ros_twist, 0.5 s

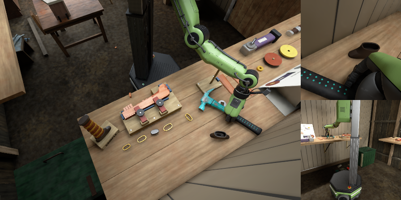R 541 -582 844, 29 7 -95, -39 -90 -19, 25, tips 15 23 124, 24 63 125, 6 63 125, -10 41 58. Base. Camera 213 -961 1623, -12 42 -90, 97 26 -1

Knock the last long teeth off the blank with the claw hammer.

twist: {linear: {x: -0.008, y: -0.014, z: 0.051}, angular: {x: -0.23, y: -0.24, z: -0.02}}
gripper: {position: 0.010}
thumb: {thumb_x: 0.000, thumb_y: 0.000, thumb_z: 0.000}
index: {index_x: 0.000, index_y: 0.000, index_z: 0.000}
middle: {middle_x: 0.000, middle_y: 0.000, middle_z: 0.000}
ring: {ring_x: 0.000, ring_y: 0.002, ring_z: -0.001}
cmd_vel: {linear: {x: 0.000, y: 0.000}, angular: {z: 0.000}}
